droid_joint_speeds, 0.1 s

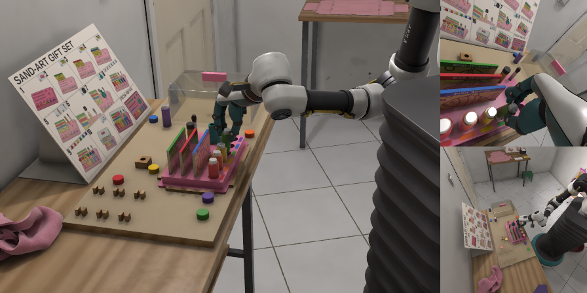R joints -9 18 115 -23 -88 75, 358 -410 939, 13 -8 -99, 33 -94 12, 17, tips 15 29 124, 24 61 125, 7 61 125, -10 42 56, -22 41 51. Torso joints 452. Base. Camera 646 716 1541, -20 -85 -48, -96 26 -5

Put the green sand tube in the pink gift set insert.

[-0.02, -0.02, 0.01, -0.02, 0.01, 0.00, 0.98, 0.000, 0.000, 0.000, 0.000, 0.000, 0.000, 0.000, 0.000, 0.000, 0.000, 0.000, 0.000, 0.000, 0.000, 0.000, 0.000, 0.000, 0.000, 0.00]
